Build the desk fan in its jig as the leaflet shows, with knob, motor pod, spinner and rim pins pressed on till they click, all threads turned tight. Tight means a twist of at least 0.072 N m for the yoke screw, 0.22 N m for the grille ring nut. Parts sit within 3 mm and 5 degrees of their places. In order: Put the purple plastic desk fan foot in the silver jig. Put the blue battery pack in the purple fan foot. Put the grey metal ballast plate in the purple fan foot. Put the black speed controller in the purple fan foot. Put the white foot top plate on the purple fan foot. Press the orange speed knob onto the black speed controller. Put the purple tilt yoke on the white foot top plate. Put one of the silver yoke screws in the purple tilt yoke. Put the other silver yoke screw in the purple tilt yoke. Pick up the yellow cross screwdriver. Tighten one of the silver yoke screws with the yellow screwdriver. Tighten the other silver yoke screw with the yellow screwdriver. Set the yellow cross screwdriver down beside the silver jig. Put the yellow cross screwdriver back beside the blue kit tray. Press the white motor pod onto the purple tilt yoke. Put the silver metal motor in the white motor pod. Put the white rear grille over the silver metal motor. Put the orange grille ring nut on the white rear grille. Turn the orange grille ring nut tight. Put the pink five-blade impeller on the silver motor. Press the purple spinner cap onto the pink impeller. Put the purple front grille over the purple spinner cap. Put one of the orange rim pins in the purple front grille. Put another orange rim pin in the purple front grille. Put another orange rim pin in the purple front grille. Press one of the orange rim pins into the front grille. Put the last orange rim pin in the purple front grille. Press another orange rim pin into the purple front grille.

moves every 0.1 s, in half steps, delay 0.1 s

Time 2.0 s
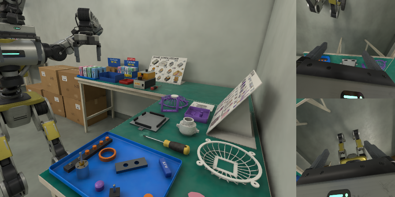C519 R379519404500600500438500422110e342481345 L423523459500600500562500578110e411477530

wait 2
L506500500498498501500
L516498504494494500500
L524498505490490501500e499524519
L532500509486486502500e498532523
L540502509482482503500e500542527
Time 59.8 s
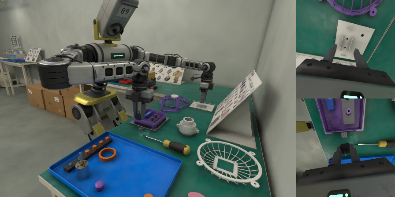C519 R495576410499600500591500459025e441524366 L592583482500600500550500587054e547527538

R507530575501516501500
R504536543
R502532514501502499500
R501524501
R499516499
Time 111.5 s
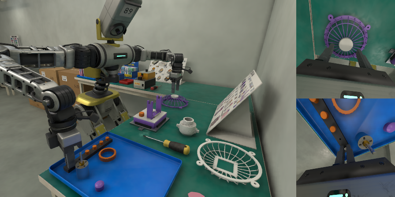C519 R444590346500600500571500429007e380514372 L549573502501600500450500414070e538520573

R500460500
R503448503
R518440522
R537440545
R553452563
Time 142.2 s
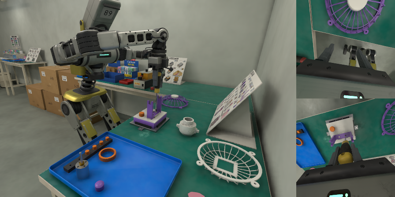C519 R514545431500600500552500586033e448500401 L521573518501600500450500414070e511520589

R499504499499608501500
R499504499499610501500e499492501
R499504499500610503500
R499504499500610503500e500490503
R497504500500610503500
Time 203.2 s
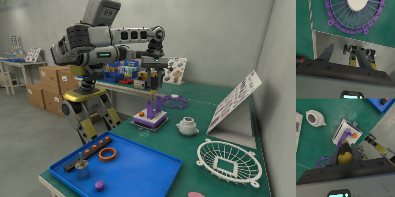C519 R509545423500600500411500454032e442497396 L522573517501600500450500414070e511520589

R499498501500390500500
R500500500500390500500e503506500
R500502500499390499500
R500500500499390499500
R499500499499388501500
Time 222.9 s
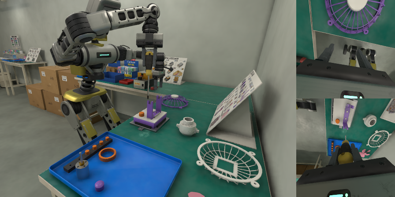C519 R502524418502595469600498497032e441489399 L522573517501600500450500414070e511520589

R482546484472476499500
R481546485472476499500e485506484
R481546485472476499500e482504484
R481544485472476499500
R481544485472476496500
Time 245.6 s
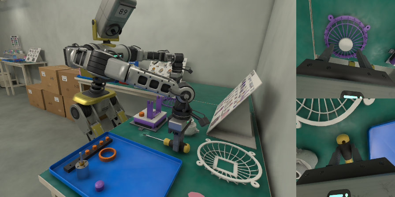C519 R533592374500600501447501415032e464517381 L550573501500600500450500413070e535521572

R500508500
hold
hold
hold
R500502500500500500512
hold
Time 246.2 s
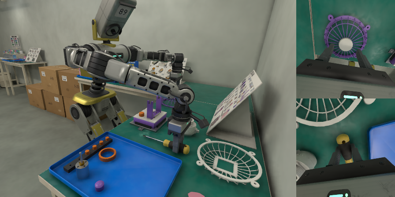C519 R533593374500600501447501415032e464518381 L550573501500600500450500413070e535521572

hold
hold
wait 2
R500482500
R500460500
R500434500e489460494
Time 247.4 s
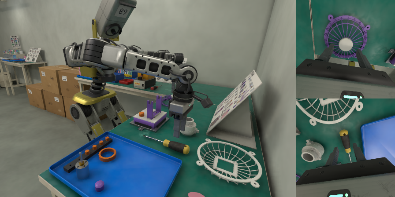C519 R533574374500600501447501415044e461507380 L549573501500600500450500413070e535521572

R500490500
hold
R500500500
hold
B500500501
B505500511
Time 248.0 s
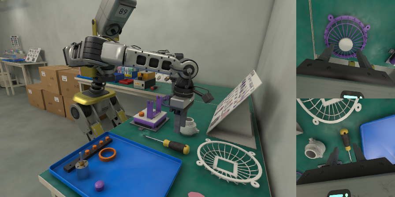C519 R532572374500600501447501415044e461507380 L549573501500600500450500413070e535521572

B513500528
R504502502 L501502501 B521501543
B523501546
B519501538
B510500520
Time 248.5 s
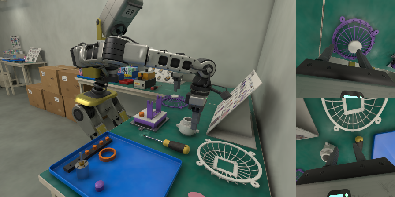C519 R554572383500600501457501410044e485507381 L555573512500600500461500408070e531521581

hold
R496498498 L499498498
hold
hold
hold
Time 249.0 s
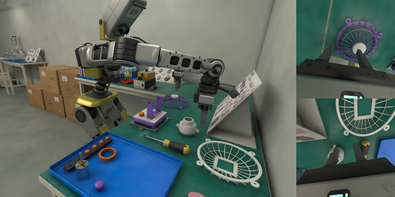C519 R557572385500600501459501409044e486507381 L556573514500600500463500407070e531521581

hold
E495500
E480500
E462500
E455500
E467500
hold
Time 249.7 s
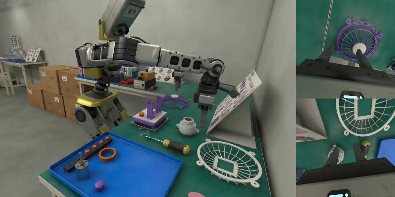C519 R557572385500600501459501409044e486507381 L556573514500600500463500407070e531521581

hold
hold
hold
hold
hold
R494494514500502500520
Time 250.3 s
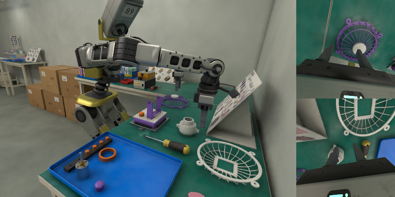C519 R557572385500600501459501409044e486507381 L556573514500600500463500407070e531521581

R489486531500506500500
R479488555500510500500
R470496575500514500500
R470500572500512500500
R477500557500510500500
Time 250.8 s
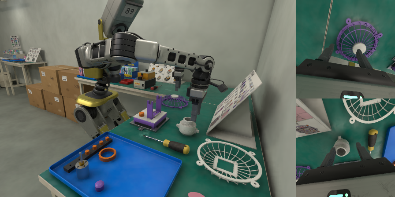C519 R551570400500600500451500413064e483503379 L556573514500600500463500407070e531521581

R486500537500508500500
R492500523
R496500510
R499500504501500501500
R500500500
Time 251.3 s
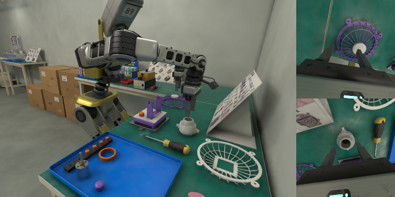C519 R549570405500600500448500415064e483502379 L556573514500600500463500407070e531521581

hold
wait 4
R501500499
Re501490504
hold
hold
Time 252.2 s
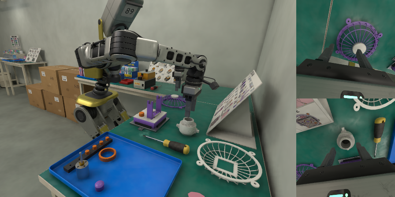C519 R549570405500600500448500415064e483501380 L556573514500600500463500407070e531521581

hold
R500520500
R497538500499500499500
R497548500
R500544500
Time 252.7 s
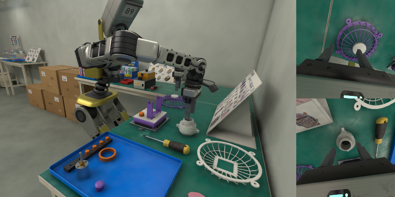C519 R549575405500600500448500415064e484504379 L556573514500600500463500407070e531521581

R500532500
R500520500
R500508500
hold
hold
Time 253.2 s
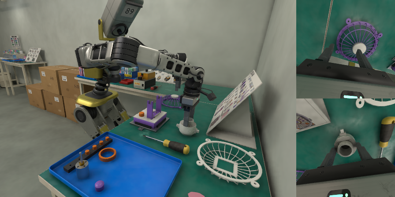C519 R549581405501600500448500415064e484507380 L556573514500600500463500407070e531521581

R500500500500500500460
R500500500500500500460
R500500500500500500460
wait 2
R500500500500500500460
R499500499499500501490
R500500500499500501490
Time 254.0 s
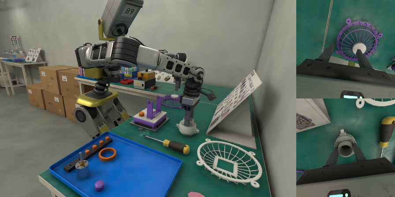C519 R549581405500600500448500415045e484507380 L556573514500600500463500407070e531521581

R500500500500500500490
hold
hold
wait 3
R500488500
R499474501
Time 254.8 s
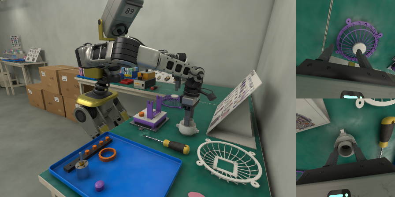C519 R549581405500600500448500415045e484507380 L556573514500600500463500407070e531521581

R493448504500492500500
R486430509500482500500
R479422513500472500500e482458493
R473424516500466500500e479458493
R469426517500462500500e477464492
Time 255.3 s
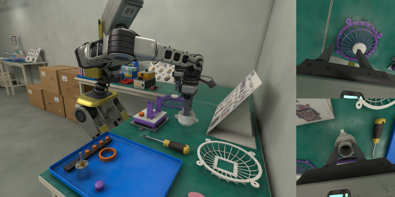C519 R546565407501600500462500408045e480498378 L556573514500600500463500407070e531521581

R468428518501462501500e477468492
R469428520501462501500
R469430517500462500500
R466438520500462500500
R465450521499462501500
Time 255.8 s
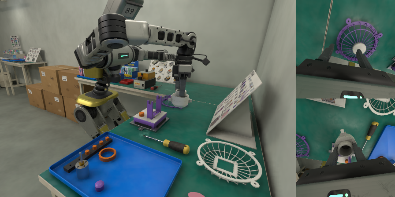C519 R537546412501600500496500400045e474490376 L556573514500600500463500407070e531521581

R466468520499462501500
R472484517500462500500
R473494516501462501500e487496493
R470496516501462501500e487496493
R468498518500462500500e487498493
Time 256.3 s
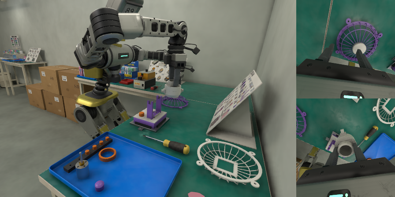C519 R529540417500600500532500405045e470488374 L556573514500600500463500407070e531521581

R468500518500462500500
R470500518500462500500
R470498518500462500500
R468500518500462500500
R468500518501462501500
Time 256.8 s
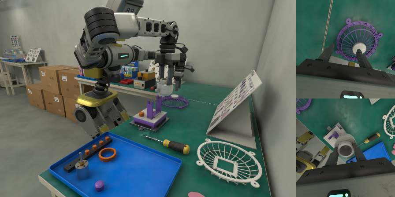C519 R520540422501600500563499422045e468489372 L556573514500600500463500407070e531521581

R469500517501462501500
R470504518500462500500
R473518516500468500500e496504496
R479532513500476500500e499508496
R489536506500486500500e501514496
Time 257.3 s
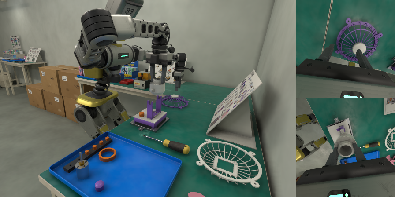C519 R513542426500600500585500447045e467491371 L556573514500600500463500407070e531521581

R496532501e503514497
R500522500
R499514501
R500508500
hold
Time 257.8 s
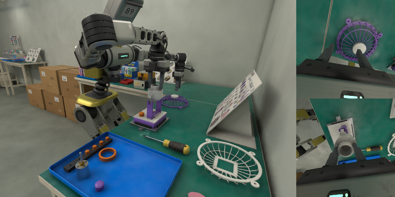C519 R512549427500600501587500450045e467493370 L556573514500600500463500407070e531521581

hold
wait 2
R500502500
R500506500
R500508500
R501510501
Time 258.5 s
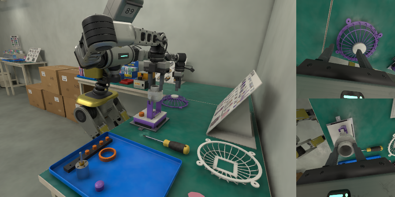C519 R512550427500600500587500450045e467494370 L556573514500600500463500407070e531521581

R501510501
R500510500
R501510499
R501510499
R500510500
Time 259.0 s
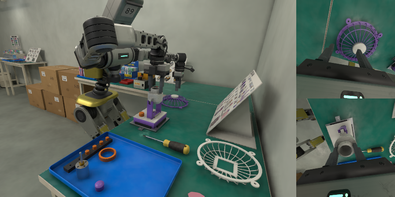C519 R512553427500600501587500450045e468495370 L556573514500600500463500407070e531521581

R500510500
R501512499
R500510500
R500510500
R500510500
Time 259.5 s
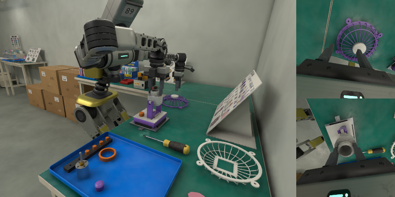C519 R512556427500600500587500450045e468497369 L556573514500600500463500407070e531521581

R500508500
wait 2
R500508500
R500514500
R500518500
R501522499
R501524499
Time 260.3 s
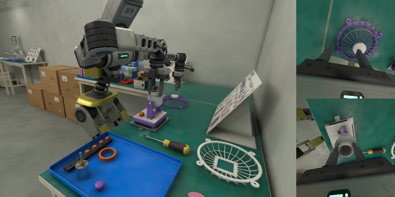C519 R512556427501600500587500450045e468497369 L556573514500600500463500407070e531521581

hold
hold
R501524499
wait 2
R501518499
R501512499
R501506499
R501504499501500501510
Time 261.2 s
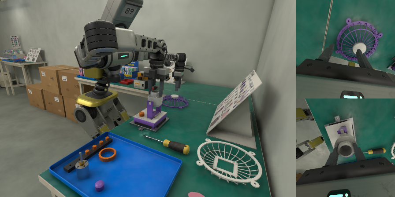C519 R512557427501600500587500450045e468497369 L556573514500600500463500407070e531521581

R501504499501500501509
hold
hold
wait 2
R500490500
R499480501
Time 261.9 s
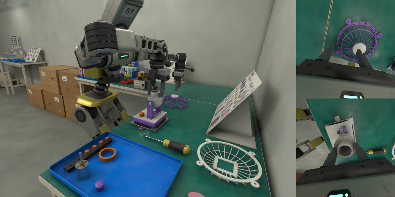C519 R512557427500600501587501450054e468497369 L556573514500600500463500407070e531521581

R500466500
R497458494
R482456470
R463460441500498500472
R449478418500496500500e408510459
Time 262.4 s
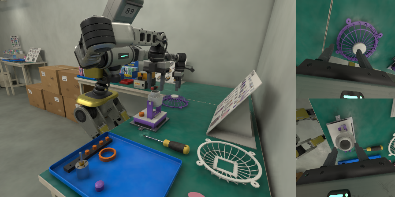C519 R509547423500600501587500450051e460495366 L556573514500600500463500407070e531521581

R442500408e398526461
R439516405499496501500e392536466
R439524405
R440526407497496500500
R440528407
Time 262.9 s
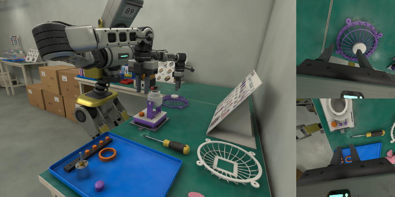C519 R494549399500600501588500453026e431505358 L556573514500600500463500407070e531521581

R440528407499496501500
R440528407
R440526407499496501500
R440526407
R442526405497496500500
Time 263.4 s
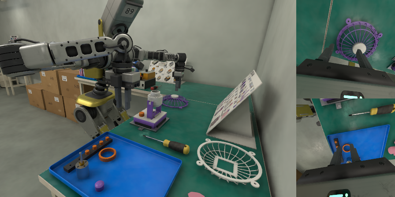C519 R477556374500600501590500456026e406516362 L556573514500600500463500407070e531521581

R442528405
R442526405500496500500e451528527
R442526408
R449522418497498500500
R457520432497498500500
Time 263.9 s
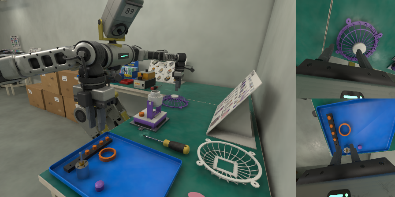C519 R462563349500600501591500458026e393522369 L556573514500600500463500407070e531521581

R473512453
R484508470499498501500
hold
R499500496
hold
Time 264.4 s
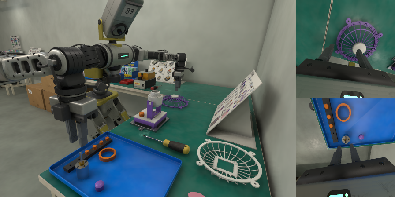C519 R456566340500600500592500460026e391522370 L556573514500600500463500407070e531521581

hold
hold
R503520500
R503542500
R501552501
R500550500
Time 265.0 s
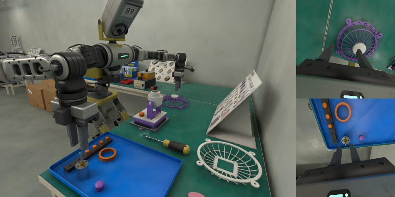C519 R456571340500600500592500460026e391522370 L556573514500600500463500407070e531521581

R500542500e497508503
R500534500
R500522500500500497500
R500514500
R500506500
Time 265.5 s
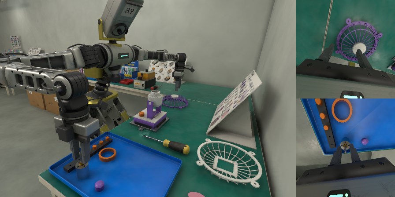C519 R456580340500600500592500460026e391523370 L556573514500600500463500407070e531521581

hold
hold
R500500500500500500474
hold
hold
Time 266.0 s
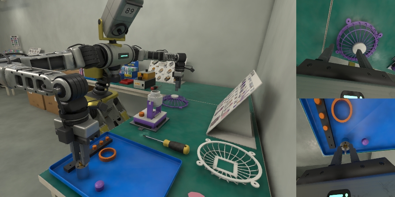C519 R456581340501600500592499460005e391523370 L556573514500600500463500407070e531521581

hold
hold
hold
R500490500
R500476500
R500460500
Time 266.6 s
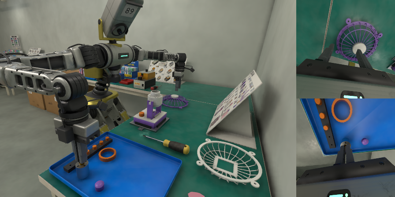C519 R456579340501600500592499460005e390523370 L556573514500600500463500407070e531521581

R504446504
R517434525
R533430549
R545440571
R552452581
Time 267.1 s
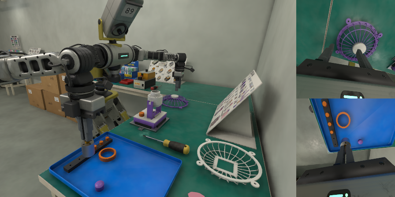C519 R462563350501600499592499460005e394521368 L556573514500600500463500407070e531521581

R555456586
R555456586
R554458588
R555458589
R557456588
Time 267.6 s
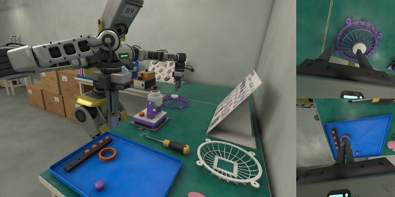C519 R477551372501600499592499460005e408514361 L556573514500600500463500407070e531521581

R555456586
R555456586e589454487
R555456586e592446496
R555456586e595444504
R555458586e596444514
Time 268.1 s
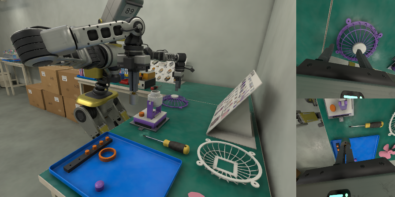C519 R492540395500600499592499460005e432502359 L556573514500600500463500407070e531521581

R557460588e596444522
R557466588e596448531
R558478592e596454539
R557492590
R548506576
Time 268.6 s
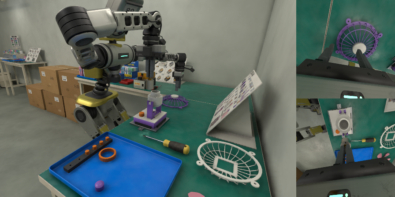C519 R507533419500600499592499460005e459489368 L556573514500600500463500407070e531521581

R535516555
R520520528
R507518510
hold
R500502500
